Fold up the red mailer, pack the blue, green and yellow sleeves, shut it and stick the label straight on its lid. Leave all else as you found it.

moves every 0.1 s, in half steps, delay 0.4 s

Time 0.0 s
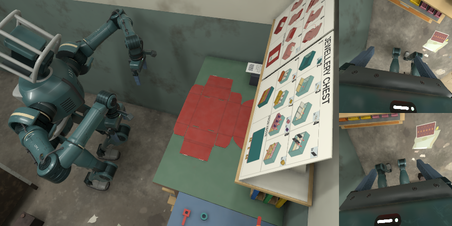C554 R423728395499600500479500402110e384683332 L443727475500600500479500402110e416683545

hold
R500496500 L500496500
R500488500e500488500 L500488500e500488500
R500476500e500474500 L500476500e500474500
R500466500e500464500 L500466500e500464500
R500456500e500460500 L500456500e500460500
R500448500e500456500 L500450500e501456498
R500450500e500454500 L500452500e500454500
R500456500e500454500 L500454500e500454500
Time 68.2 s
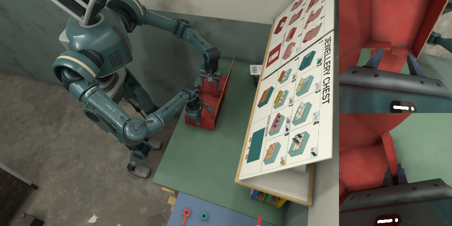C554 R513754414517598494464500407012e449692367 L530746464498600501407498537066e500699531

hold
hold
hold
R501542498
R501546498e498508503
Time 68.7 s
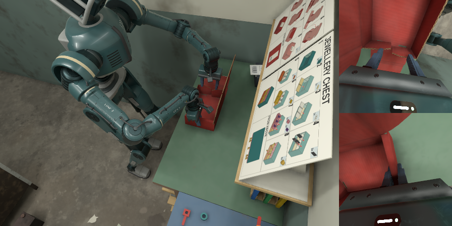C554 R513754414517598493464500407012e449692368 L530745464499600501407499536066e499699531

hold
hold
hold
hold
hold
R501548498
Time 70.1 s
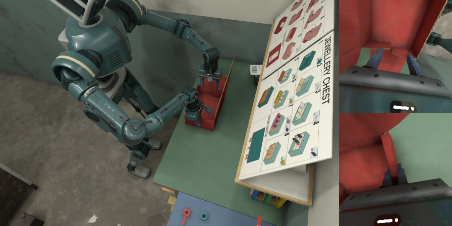C554 R513756414518598493464500407012e449692368 L530745464499600501407498536066e500699531

R500502500 L497496501498492499460
R500500500 L498468499496482500460
R499498502 L503458490491470500460
R498498499 L503468486488460500460
R500498500 L503482486487454499463
R500498500 L503488486487454499500
R500496500 L503490486487456502500
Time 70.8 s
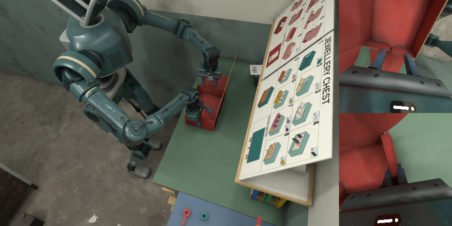C554 R513755414517598494465500406012e449691367 L530741464498600498404498527042e500699532

L504490484487458502500
L501494489493474501500
L499498497497492501500
hold
hold
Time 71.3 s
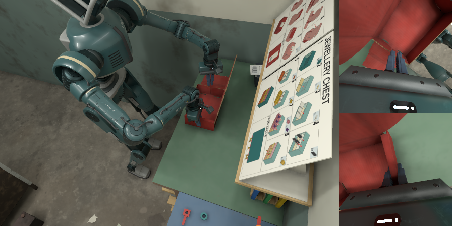C554 R513754414517598494465500406012e449691367 L531736460500599486401498486000e498702532

hold
hold
R499500502 L502502501
L502504501
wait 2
R500500500
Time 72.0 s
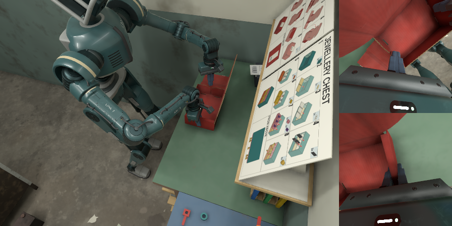C554 R513754414517598494465500406012e449691367 L531735459501599483402498478000e497702532

hold
B501500497
B502499489
B504498478
B506498467
B508497456
R500500500 B510496446
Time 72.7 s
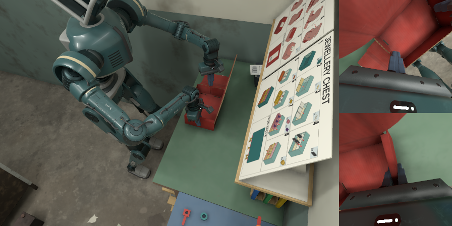C554 R512754413517598494464500407012e448691366 L531736458501599483402498479000e498702531

B512496438
B513496432
B513495427
B513494425
B514494423
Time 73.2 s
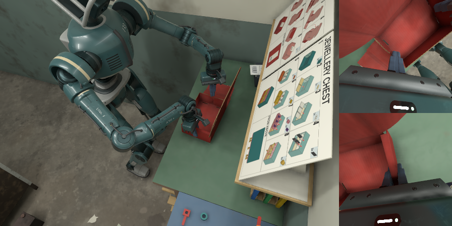C554 R505754393515598491450500413012e432691356 L531736435498599483400498495000e511702510

B514494423
B514495425
B513495430
B511495437
B510496444
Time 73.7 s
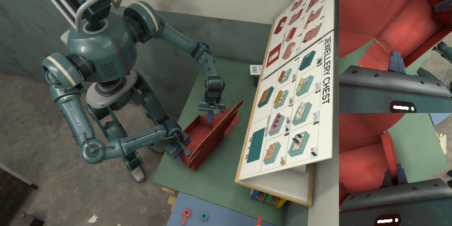C554 R485754362512598487428500431012e404691347 L521736395494599485403497523000e524702471

B509497452
B507498462
B505498473
B503499485
hold
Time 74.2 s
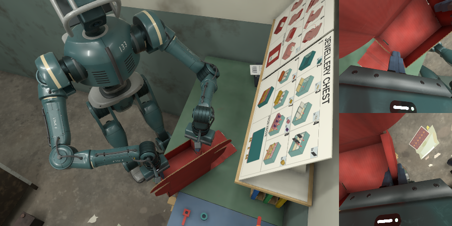C554 R461754340509598485413500451012e380691345 L504736363490599487411498546000e525702439

hold
hold
hold
hold
R500500500500500500500
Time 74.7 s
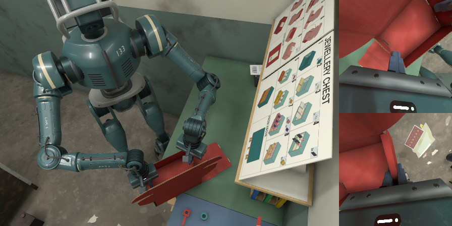C554 R454754335508598484410500457012e375691346 L498736355489599487415498552000e525702431

L500498500
R500498500e499506497 Le502506497
Re497510496 Le503512495
Re497512496 Le503516495
Re498514495 Le502516492
Re498518495 Le503520490
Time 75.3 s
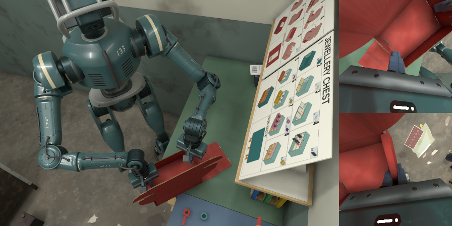C554 R454754335507598484410500457012e375691346 L498736355489599487415498552000e525703431

R500498500e497520494 Le503522490
Re498520495 L500498500e504522489
Re499522493 Le504524489
Re499524493 Le502526488
Re499524493 Le502524488
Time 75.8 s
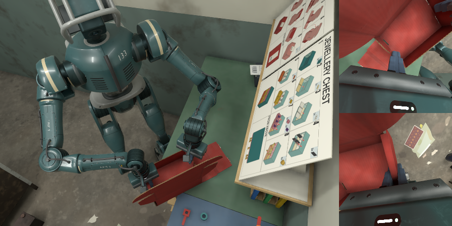C554 R454754335507598484410500457012e375696344 L498736355489599487415498552000e526708429

R500498500e499522493 L499500502e502524488
Re501522494 Le502524488
Re501524494 Le501524487
Re501524494 Le502522485
R500500500e501522494 Le501522487
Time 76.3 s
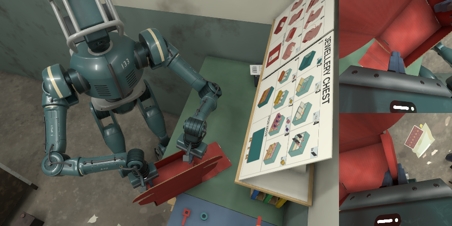C554 R454754335507598484410500457012e375702342 L498736355489599487415498552000e526715426

Re502520497 Le500520488
Re502516497 L500500500e500514491
R501500503e502512497 Le502510492
Re501512498 L500502500
hold
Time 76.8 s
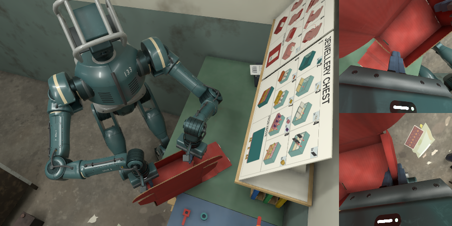C554 R454754335507598484410500457012e375708341 L498736355489599487415498552000e527721422

Re500504500 Le504500500
R500502500
hold
hold
hold
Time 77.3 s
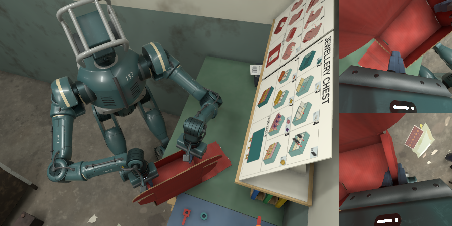C554 R454754336507598484410500457012e376711340 L498736355489599487415497552000e527722421

R508500502500496500500 L530502528502484505500e533488539
R514500503500494500500 L562502557504466509500e565470580
R519500506501492498500 L576500570505458512500e571462602
R518500505501492498500 L572502568505458512500e560456602
R516500504501492498500 L571502565505458512500e549454605
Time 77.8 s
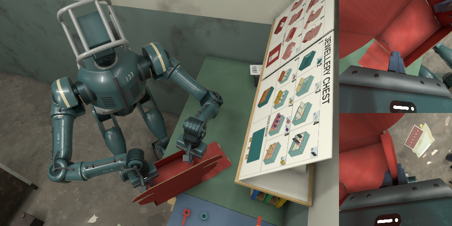C554 R454754336507598484410500456012e376711341 L500736357488599487412496548000e530721424

R518500505500492500500 L573504566504458514500e534470604
R518500505500492500500 L572512561503456515500e521484599
R516500504501492498500 L570524555500452516500
R512500502500494496500 L566534546497452517500
R508502502502494497500 L564542538496452516500
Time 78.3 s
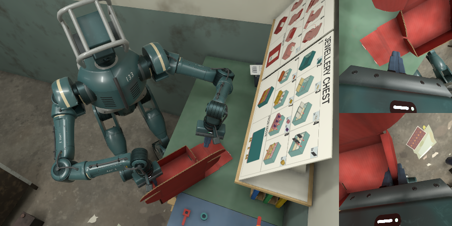C554 R459754337509599485414500449012e380710341 L521737376483597485402484510000e545711452

R504504500503496495500 L560548531494452515500
R500504500505500491500 L554554526491452516500
R497504498505500491500 L540568515491462516500
R497504498504500493500 L521576507492474514500
R500502500503500495500 L508550502495486509500
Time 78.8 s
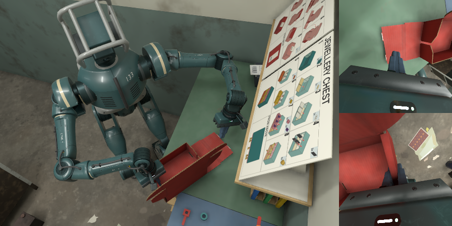C554 R462755338512598487417503444012e381711341 L539747388477594473411469466000e546707477

R500500500
L500500500
hold
hold
hold
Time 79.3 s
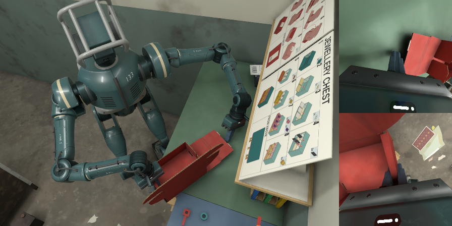C554 R461756338517598490417509444012e378713341 L544760391475589463424458450000e545705485

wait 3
L481500489
L468500480500500500514
R500500500500500500500 L477486485
R502500501499500502500 L490468494500500500526
R506498506499500502500 L486450492
R508498507498500503500 L479442488499502502522
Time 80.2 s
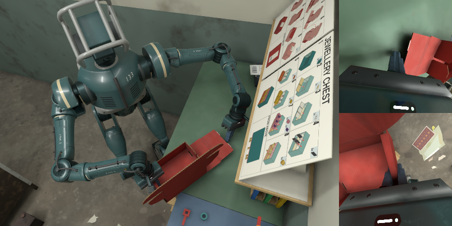C554 R461756337517598490417509445012e378713341 L542760389475589463424458451000e545707483

R509500505497500505500 L467436481
R507502504497500505500 L454436472500500500520
R503504504498502503500 L444448464501500498500
L436460459502502497520
L432478457
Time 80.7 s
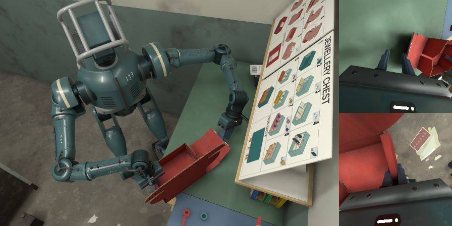C554 R461755337512598487417503444012e381711341 L538749386475589463424458450041e546706481

L437490458502500501517
L445504463
L454516467499500502509
L460528473
L460534473500500500485
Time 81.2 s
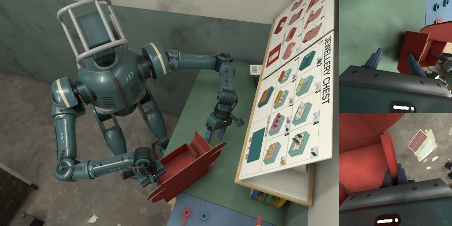C554 R462755338511598484417500444012e382711341 L522737376476590463423459450075e546711465

L457534471504500493500
L455534470510500487477
L462534474514500478500
L473536483518500471486
L491534492519500470500
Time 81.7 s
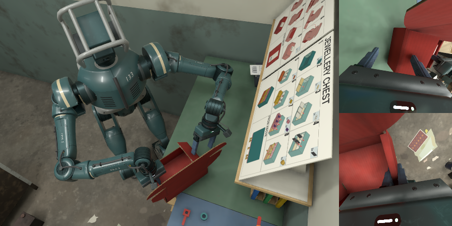C554 R462756338511598484417500445012e382711341 L509742368475590463424459450080e544717454

L504532500518500471487
L510530506517500478500
L510528506514500483490
R502502501 L512522507509500489487
L512512507504500493478
